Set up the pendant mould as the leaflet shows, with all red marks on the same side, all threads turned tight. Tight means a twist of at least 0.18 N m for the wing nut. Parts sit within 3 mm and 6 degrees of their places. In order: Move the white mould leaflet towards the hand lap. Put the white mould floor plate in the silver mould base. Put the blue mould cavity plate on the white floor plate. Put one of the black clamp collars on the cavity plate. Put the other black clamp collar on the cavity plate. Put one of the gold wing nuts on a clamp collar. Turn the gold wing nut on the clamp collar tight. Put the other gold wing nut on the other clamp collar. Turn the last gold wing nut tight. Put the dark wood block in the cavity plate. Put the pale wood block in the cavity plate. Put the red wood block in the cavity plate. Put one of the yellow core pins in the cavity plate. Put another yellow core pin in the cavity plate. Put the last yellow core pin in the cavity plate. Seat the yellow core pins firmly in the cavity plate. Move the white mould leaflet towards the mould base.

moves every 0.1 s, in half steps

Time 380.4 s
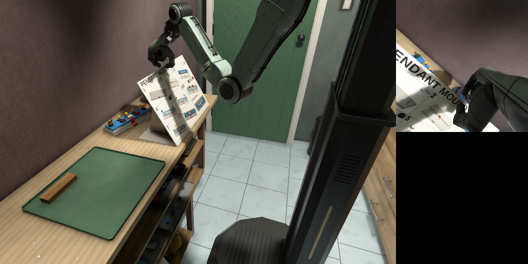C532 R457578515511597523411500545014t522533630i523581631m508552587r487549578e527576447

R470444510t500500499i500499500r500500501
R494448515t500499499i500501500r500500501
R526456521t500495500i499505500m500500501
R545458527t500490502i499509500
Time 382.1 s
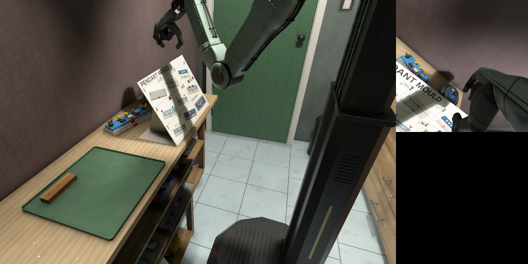C532 R465559524512597523411500545039t520516639i520595640m508552590r487548580e522569460

done
